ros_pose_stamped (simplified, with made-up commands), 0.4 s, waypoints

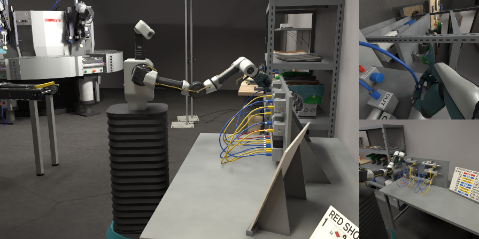R 762 -160 307, 70 -15 -70, 21 98 0, 3, tips 20 33 106, 19 58 107, 7 45 62, -11 43 56, -22 41 51. Base. Camera 210 -2353 651, 1 97 -22, 100 -1 -1
pose: {position: {x: 0.7622, y: -0.1600, z: 0.3067}, orientation: {x: 0.096, y: 0.916, z: -0.043, w: 0.387}}
gripper: {position: 0.0034}
thumb: {thumb_x: 0.0205, thumb_y: 0.0333, thumb_z: 0.1063}
index: {index_x: 0.0188, index_y: 0.0578, index_z: 0.1073}
middle: {middle_x: 0.0065, middle_y: 0.0455, middle_z: 0.0625}
ring: {ring_x: -0.0106, ring_y: 0.0433, ring_z: 0.0559}
little: {little_x: -0.0224, little_y: 0.0414, little_z: 0.0511}
base: {forward: 0.0000, left: 0.0000, turn_left: 0.000}

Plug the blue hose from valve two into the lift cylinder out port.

pose: {position: {x: 0.7599, y: -0.1596, z: 0.3059}, orientation: {x: 0.098, y: 0.915, z: -0.043, w: 0.388}}
gripper: {position: 0.0000}
thumb: {thumb_x: 0.0200, thumb_y: 0.0552, thumb_z: 0.0936}
index: {index_x: 0.0229, index_y: 0.0379, index_z: 0.0938}
middle: {middle_x: 0.0066, middle_y: 0.0455, middle_z: 0.0624}
ring: {ring_x: -0.0108, ring_y: 0.0435, ring_z: 0.0555}
little: {little_x: -0.0220, little_y: 0.0415, little_z: 0.0512}
base: {forward: 0.0005, left: -0.0001, turn_left: 0.000}
